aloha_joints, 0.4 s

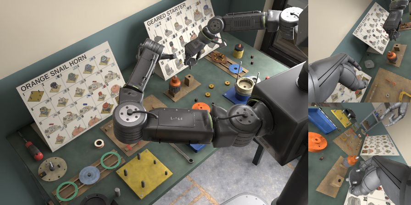R joints 89 20 -105 67 122 -44 -63, 610 -3 152, 21 0 -98, -3 100 0, 34, tips 13 7 105, 13 69 105, 5 38 53, -8 35 48, -18 34 43. L joints 98 66 -93 113 74 -62 37, 533 250 272, 0 0 -100, -97 26 0, 19, tips 13 -17 104, 13 -62 105, 6 -36 62, -8 -34 55, -18 -33 50. Torso joints 770. Base. Camera -325 705 1164, 59 -32 -74, -49 -87 -1
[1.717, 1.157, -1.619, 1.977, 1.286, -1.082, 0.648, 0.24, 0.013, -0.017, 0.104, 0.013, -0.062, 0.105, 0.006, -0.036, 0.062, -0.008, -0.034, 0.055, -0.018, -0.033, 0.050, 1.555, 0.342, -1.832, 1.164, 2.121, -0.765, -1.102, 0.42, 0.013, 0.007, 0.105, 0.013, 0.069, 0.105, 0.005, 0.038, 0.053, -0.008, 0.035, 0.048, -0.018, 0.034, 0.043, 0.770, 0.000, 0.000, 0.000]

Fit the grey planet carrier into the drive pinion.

[1.717, 1.156, -1.619, 1.979, 1.284, -1.084, 0.650, 0.24, 0.013, -0.017, 0.105, 0.012, -0.062, 0.105, 0.006, -0.036, 0.062, -0.008, -0.034, 0.055, -0.018, -0.033, 0.050, 1.752, 0.567, -1.847, 1.519, 2.090, -0.803, -0.923, 0.23, 0.014, 0.030, 0.102, 0.015, 0.047, 0.101, 0.005, 0.038, 0.053, -0.009, 0.036, 0.047, -0.018, 0.035, 0.042, 0.771, 0.000, 0.000, 0.000]
